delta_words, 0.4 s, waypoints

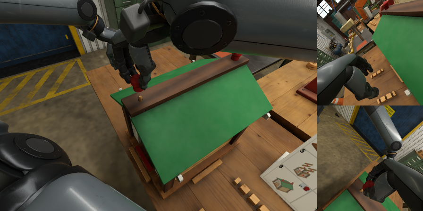R -45 202 251, 0 100 0, -73 0 68, 20, tips 16 28 123, 25 64 124, 6 65 124, -14 58 121. L -127 316 486, 0 100 0, -80 0 -59, 46, tips 17 -16 124, 26 -78 125, 6 -78 125, -15 -78 121. Base. Head 29 49. Camera 630, 0 75 66, 100 0 0

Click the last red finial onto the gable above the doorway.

R down 15 tipaway 0 close 15t507540482i498473488m500484493r500500500 L right 2 away 1 tipaway 0 open 1t500499500i500500500m500500500r500500500 B500500500
